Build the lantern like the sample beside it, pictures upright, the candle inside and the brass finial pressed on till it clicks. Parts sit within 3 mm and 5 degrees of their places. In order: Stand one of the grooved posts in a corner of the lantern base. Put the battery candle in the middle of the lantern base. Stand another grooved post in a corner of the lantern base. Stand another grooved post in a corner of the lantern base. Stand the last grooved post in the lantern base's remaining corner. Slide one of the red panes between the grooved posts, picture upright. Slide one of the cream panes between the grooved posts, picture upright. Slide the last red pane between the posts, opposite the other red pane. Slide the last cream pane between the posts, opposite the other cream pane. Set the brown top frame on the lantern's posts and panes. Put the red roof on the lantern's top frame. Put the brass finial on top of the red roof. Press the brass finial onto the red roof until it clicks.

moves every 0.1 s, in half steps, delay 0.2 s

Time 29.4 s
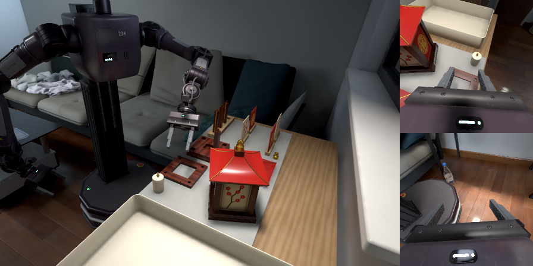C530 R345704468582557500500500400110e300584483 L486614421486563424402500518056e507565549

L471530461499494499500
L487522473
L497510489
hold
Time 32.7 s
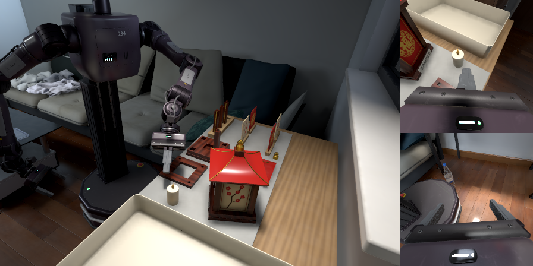C530 R345704468582557500500500400110e300583483 L482623406502562421400500497000e497571536

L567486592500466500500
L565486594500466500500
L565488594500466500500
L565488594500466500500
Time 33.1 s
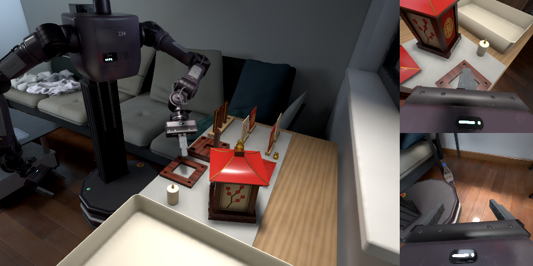C530 R345704468582557500500500400110e300584483 L496621426521561424404500473000e506572553

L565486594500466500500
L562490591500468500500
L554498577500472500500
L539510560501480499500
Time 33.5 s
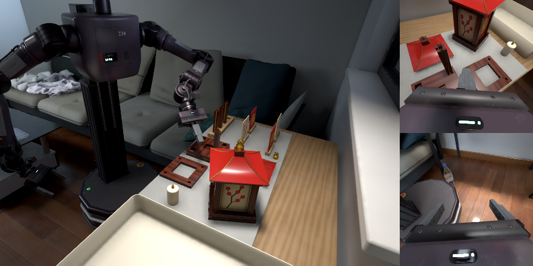C530 R345704468582557500500500400110e300584483 L511618446540561432414500450000e510572569

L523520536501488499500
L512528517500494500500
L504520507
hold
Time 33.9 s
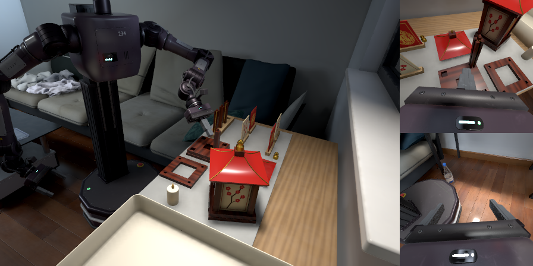C530 R345704468582557500500500400110e300584483 L519619459550561439422500437000e510571578

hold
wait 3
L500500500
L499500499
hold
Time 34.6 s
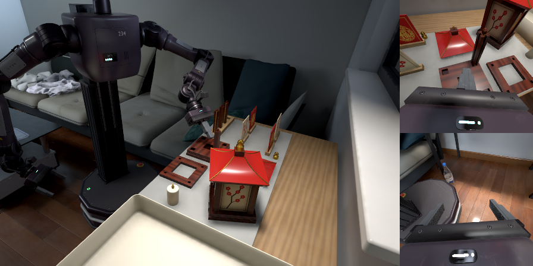C530 R345704468582557500500500400110e300584483 L520622460550561439423500436000e510571579

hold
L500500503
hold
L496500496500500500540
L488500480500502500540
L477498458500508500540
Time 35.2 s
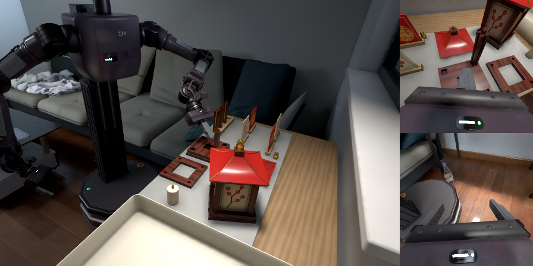C530 R345704468582557500500500400110e300584483 L520623459551561439423500436000e510572579

L465500438500512500540
L459500424500514500540
L455500414500516500540
L452500412500516500528
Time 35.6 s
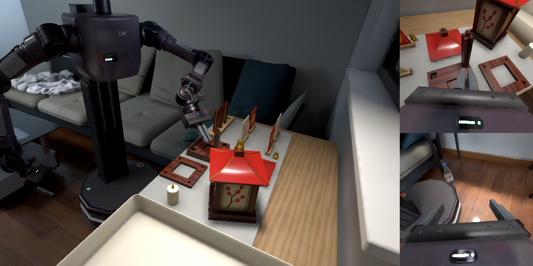C530 R345704468582557500500500400110e300584483 L515623451547562437420500440013e509573571

L450500413500516500500
L450498413497516500500
L450500413497516500500
L452500412500516500500
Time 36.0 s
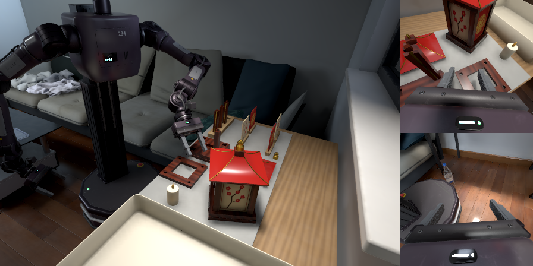C530 R345704468582557500500500400110e300584483 L505623431540562432413500450055e505574554

L452498412500516500500
L452500417500516500500
L456498424500514500500
L465498438499512501500
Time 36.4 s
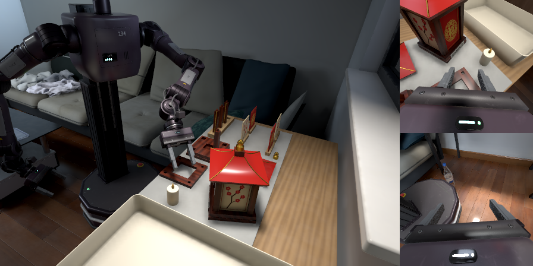C530 R345704468582557500500500400110e300584483 L494624411531562428408500461055e496573537

L477498458499508501500
L487500479500504500500
L494498494
hold
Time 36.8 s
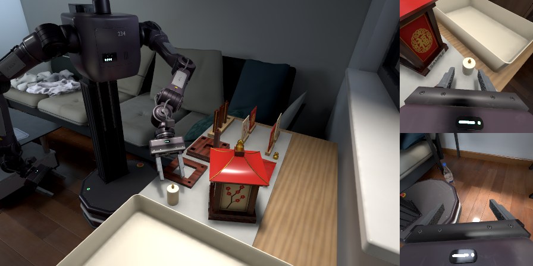C530 R345704468582557500500500400110e300583483 L486624397524562425405500469055e486571525

hold
hold
hold
hold
